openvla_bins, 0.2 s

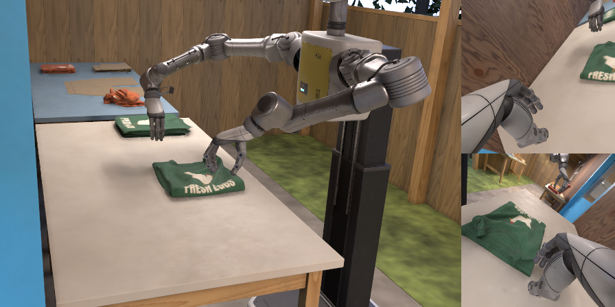R -290 -73 2153, -5 95 31, 26 31 -91, 37, tips 14 24 134, 25 78 136, 7 78 135, -11 78 131. L -18 43 1541, -15 93 34, 97 21 -14, 38, tips 14 -23 134, 25 -77 135, 7 -78 135, -11 -78 131. Base. Camera 749, 5 -95 -32

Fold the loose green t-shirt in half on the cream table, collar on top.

128 128 128 128 128 128 91 128 128 128 128 128 128 128 128 128 128 128 128 132 133 110 128 120 125 94 128 128 128 128 128 128 128 128 128 128 128 128 128 128 128
